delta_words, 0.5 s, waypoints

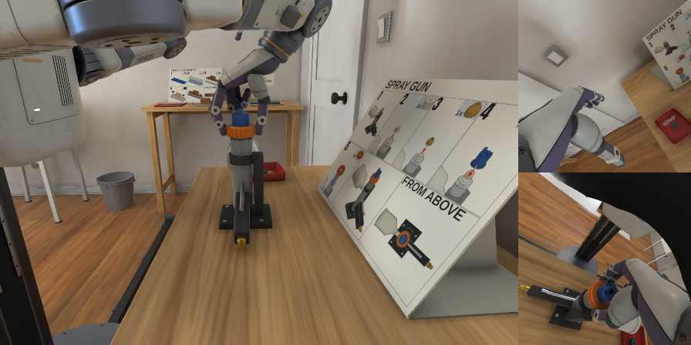R -33 93 547, 0 100 0, -99 0 13, 46, tips 15 17 124, 24 78 125, 6 77 125, -10 41 63, -21 40 57. L 1 -102 927, 0 100 0, -100 0 -4, 96, tips 15 12 123, 21 -106 124, 4 -106 125, -13 -107 122, -28 -104 102. Camera 276, 0 31 95, 100 1 0

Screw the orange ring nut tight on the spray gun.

R near 1 cw 56 close 15t504535490i498483496m500482495r499500495l500501496 L left 1 up 1 near 1
